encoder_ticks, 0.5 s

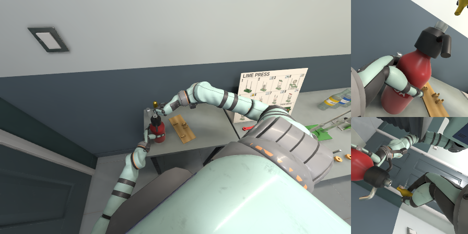R joints 4 62 -12 128 118 -44 -109, 391 -182 276, 81 43 -40, -46 89 3, 3, tips 13 28 104, 13 50 105, 5 37 53. L joints 13 -2 -45 79 -155 12 -125, 385 -178 97, -1 -96 -27, -100 1 0, 73, tips 12 -2 106, 19 -88 102, 6 -87 106. Torso joints 328. Base. Head -36 52. Camera 76 -46 669, 46 -36 -81, -59 -81 3
2097,2757,1916,3504,3394,1547,806,3,13,28,104,13,50,105,5,37,53,2201,2030,1534,2951,285,2189,622,73,12,-2,106,19,-88,102,6,-87,106,328,0,0,2048,1638,2635

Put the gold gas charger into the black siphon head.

2082,2705,1909,3489,3398,1541,706,0,14,41,100,15,38,101,5,37,53,2201,2030,1533,2950,285,2189,622,57,10,-37,103,18,-70,105,4,-68,106,327,0,0,2048,1638,2635
